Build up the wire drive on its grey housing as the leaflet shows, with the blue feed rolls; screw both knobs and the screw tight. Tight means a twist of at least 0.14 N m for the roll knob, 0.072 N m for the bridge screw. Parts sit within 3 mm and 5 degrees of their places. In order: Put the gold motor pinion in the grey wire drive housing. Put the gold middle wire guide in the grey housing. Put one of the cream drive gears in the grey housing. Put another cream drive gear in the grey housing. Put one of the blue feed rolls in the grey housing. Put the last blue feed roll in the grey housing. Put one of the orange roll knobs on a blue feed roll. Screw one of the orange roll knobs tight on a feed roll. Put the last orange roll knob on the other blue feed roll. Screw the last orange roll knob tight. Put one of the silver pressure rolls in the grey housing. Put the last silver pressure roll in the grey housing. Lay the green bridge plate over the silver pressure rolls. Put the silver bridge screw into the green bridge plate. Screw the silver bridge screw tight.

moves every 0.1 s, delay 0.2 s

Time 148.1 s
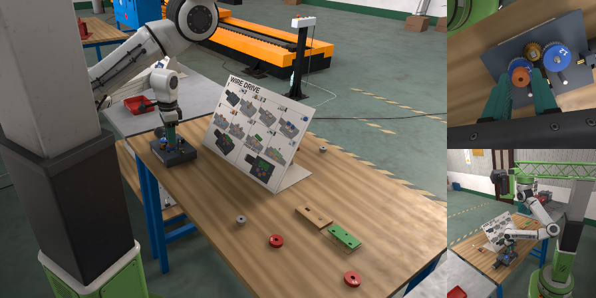C531 R454653519500600500448500586029e408586450

R500500500500445500500e497497503
R500500500500445500500e496496503
R500500499500445500500e499499501
R501500500501445500500e501501499
R500500500501445500500e503502499
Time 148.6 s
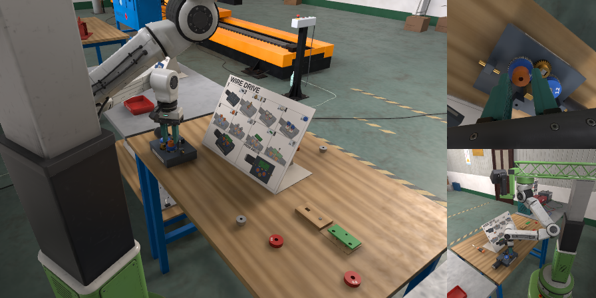C531 R454653519500600500400500501029e408586450

R500500500500445500500e502502499
R500499500500446500500e498498502
R500500500500451500500e496496503
R500501499500457500500e503503498
R500504500500469500500e504505497
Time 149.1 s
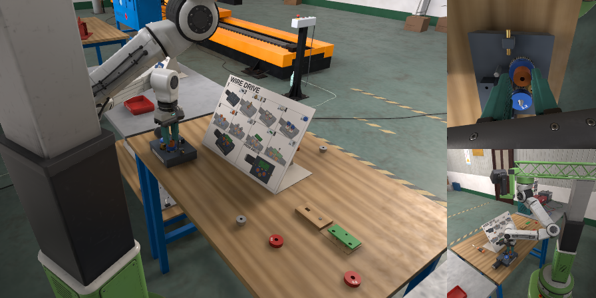C531 R454653519500600500444500417029e407586451

R500507500500481500500e500501500
R499507500500491500471e498498502
Re499500502
hold
hold
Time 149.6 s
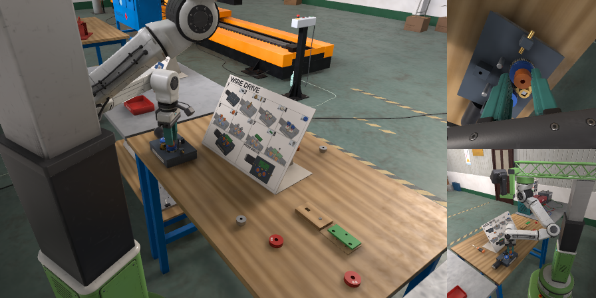C531 R454654519500600501473501404029e408586450

hold
hold
hold
hold
R499507501499513501500
R499507501499528501500
